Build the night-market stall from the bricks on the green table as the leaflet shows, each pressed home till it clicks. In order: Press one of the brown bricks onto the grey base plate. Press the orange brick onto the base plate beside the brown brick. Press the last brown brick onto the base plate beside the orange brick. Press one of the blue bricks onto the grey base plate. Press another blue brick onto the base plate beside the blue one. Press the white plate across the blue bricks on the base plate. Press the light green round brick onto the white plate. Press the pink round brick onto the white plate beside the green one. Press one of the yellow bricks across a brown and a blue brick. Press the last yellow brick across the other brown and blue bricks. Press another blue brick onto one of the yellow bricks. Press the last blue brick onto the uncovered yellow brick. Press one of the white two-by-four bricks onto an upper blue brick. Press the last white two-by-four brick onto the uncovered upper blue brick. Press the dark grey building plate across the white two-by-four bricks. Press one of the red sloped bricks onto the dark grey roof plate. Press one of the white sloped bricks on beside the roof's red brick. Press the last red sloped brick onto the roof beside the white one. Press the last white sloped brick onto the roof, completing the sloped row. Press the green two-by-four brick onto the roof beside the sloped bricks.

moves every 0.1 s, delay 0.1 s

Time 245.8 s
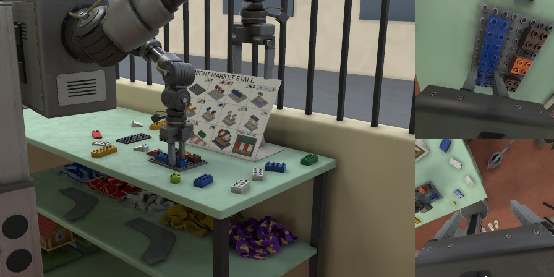C516 R530549579500600500558500419110e526470518 L476634655500600500571500570031e442535695

hold
hold
hold
L500501500
hold
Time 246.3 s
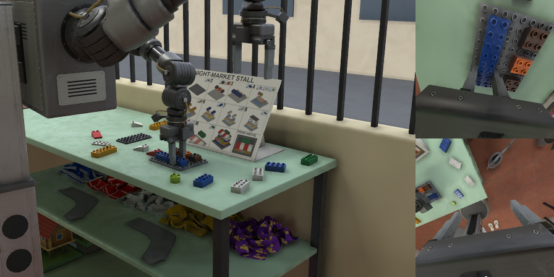C516 R530549579500600500558500419110e527470518 L477633655500600500571500570031e442535696

L500501500
hold
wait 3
L499500500
L498500499
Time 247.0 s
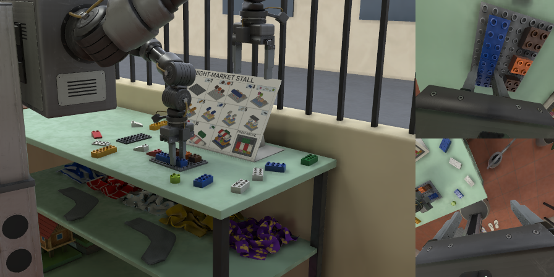C516 R530549579500600500558500419110e527470518 L477634655500600500571500570031e442535695

hold
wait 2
L500500500500500500513
hold
hold
